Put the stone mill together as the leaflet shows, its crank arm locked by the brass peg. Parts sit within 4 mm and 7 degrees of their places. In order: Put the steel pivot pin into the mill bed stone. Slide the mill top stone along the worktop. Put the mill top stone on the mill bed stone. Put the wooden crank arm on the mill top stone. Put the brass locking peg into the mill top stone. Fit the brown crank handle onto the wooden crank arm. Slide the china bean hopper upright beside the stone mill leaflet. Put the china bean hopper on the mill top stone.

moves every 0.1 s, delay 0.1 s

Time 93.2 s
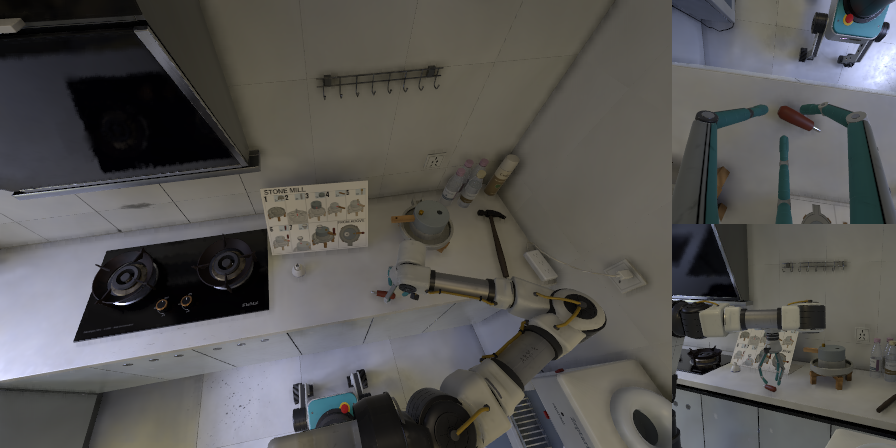C555 R556741339501600500403501522056t500466699i530517699m470517699e632653292

hold
R500508499500500501500t500505500i496498500m504497500
R500517499
R501522498
R500519499t500504499i495497499m506497499
R499514499501501500500t500500501i499499500m501500500
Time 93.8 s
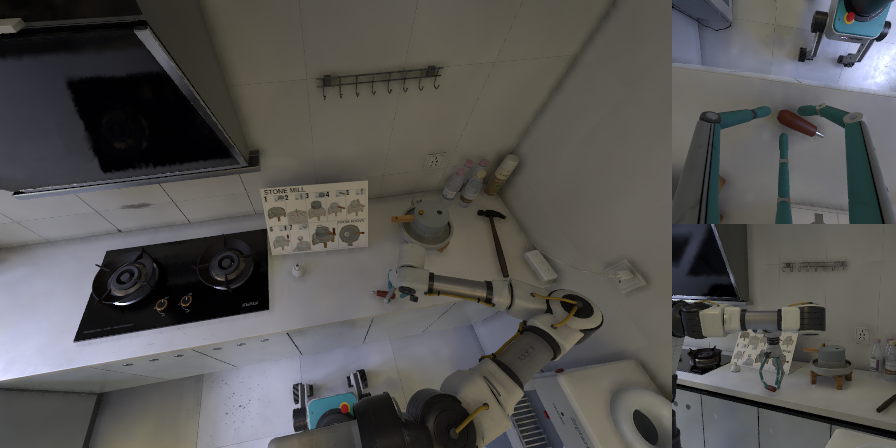C555 R556747339500600499403500522047t500471699i526515699m474515699e632654292

R499509499t500499500
R499506499i502501501
R499503499
hold
hold
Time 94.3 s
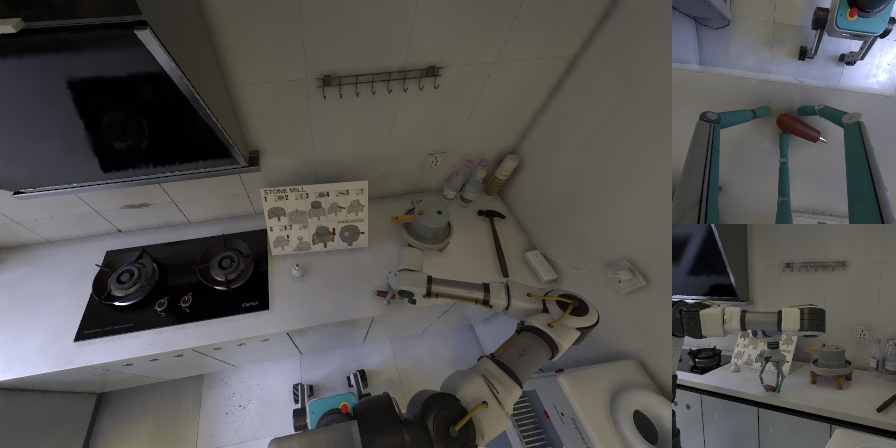C555 R556751339500600500403500523046t500471699i525515699m475514699e632656292

hold
Rt500505500i495497500m505497500
Rt500510500i490494500m509495500
R500499499t500511500i490494500m510494500
Rt500510500i491495500m509495500
Rt500500499i496498498m504498498
Rt500502498i491496496m509496496
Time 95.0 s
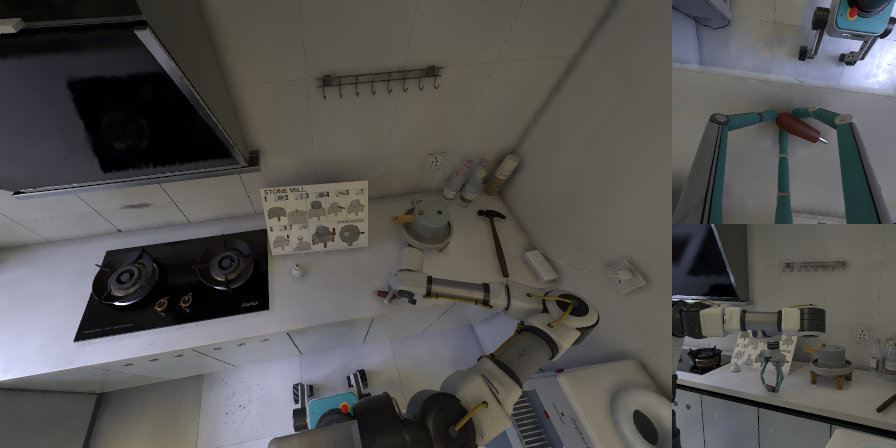C555 R556751339500600500403500523026t500483699i518509700m482509700e632656292

Rt500505497i487494494m513494494
hold
hold
hold
R499492499500499500500
R499485499
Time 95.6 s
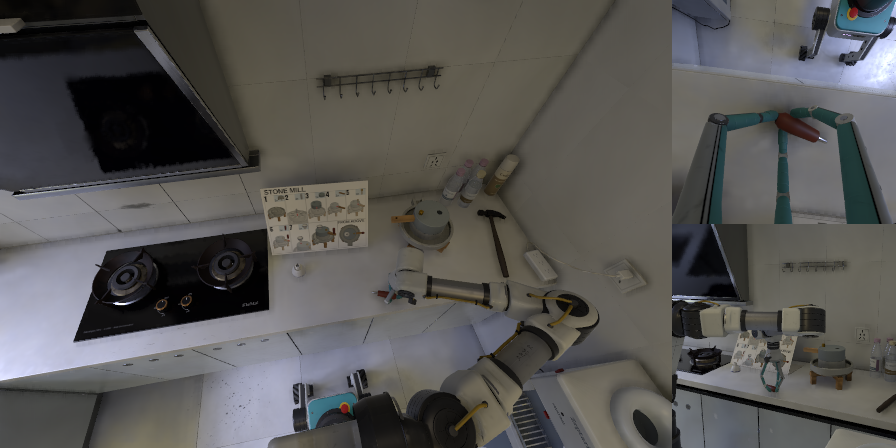C555 R556752339500600500403500523023t500483697i517508699m483508699e632656292

R499479501502496500500
R499476504504493500500
R500467512507489499500e504490493
R501458521509486498500
R501450529511484497500i487496496m513496496
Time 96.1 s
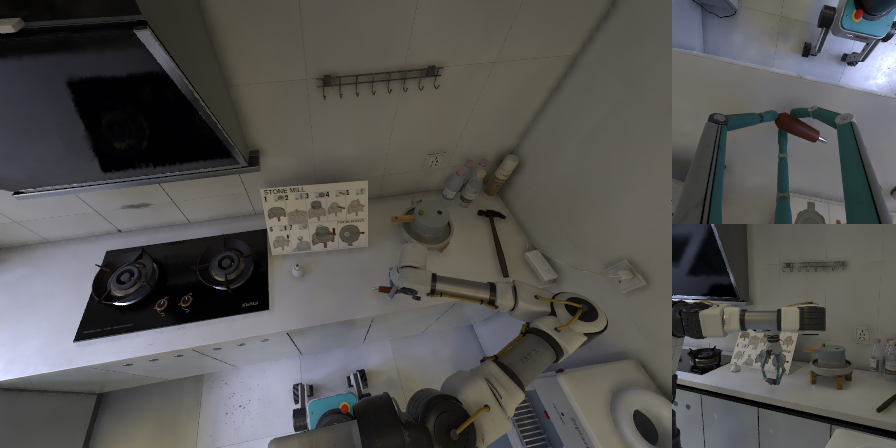C555 R556741342500600506401499513023t500483697i517508699m483508699e633654290

R501448534511484497500
R501447536512484496500
R502447537512484496500
R502448538513484495500
R502450538514484494500
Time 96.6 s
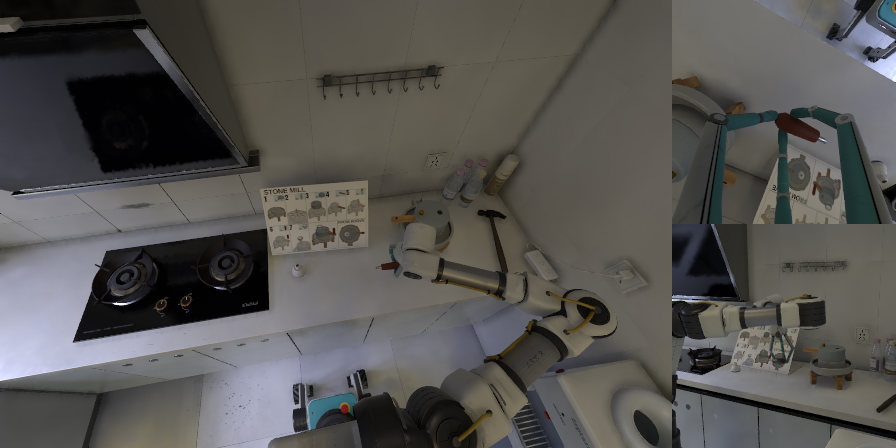C555 R558718359501597523401504489023t500483697i517508699m483508699e632648290

R501452537515484493500e498488501
R501454537516484492500
R501457535516485492500
R502460533516485491500
R502464530516486491500
